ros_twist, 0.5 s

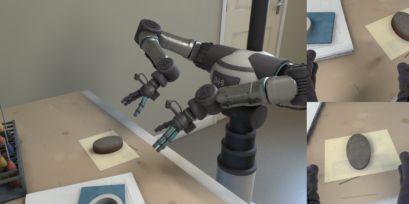R 393 -136 129, 78 -14 -61, -17 -98 0, 83, tips 0 -50 96, 8 49 97, -8 50 97. L 421 50 117, 66 -42 -62, -57 -82 -6, 83, tips 0 50 96, 8 -49 97, -8 -49 97. Camera 808 587 513, -52 -75 -40, -82 58 -1

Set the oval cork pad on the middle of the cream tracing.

right_twist: {linear: {x: -0.002, y: 0.000, z: 0.002}, angular: {x: 0.00, y: 0.00, z: 0.00}}
right_gripper: {position: 0.083}
right_thumb: {thumb_x: 0.000, thumb_y: 0.000, thumb_z: 0.000}
right_index: {index_x: 0.000, index_y: 0.000, index_z: 0.000}
right_middle: {middle_x: 0.000, middle_y: 0.000, middle_z: 0.000}
left_twist: {linear: {x: 0.000, y: 0.000, z: 0.000}, angular: {x: 0.00, y: 0.00, z: 0.00}}
left_gripper: {position: 0.083}
left_thumb: {thumb_x: 0.000, thumb_y: 0.000, thumb_z: 0.000}
left_index: {index_x: 0.000, index_y: 0.000, index_z: 0.000}
left_middle: {middle_x: 0.000, middle_y: 0.000, middle_z: 0.000}
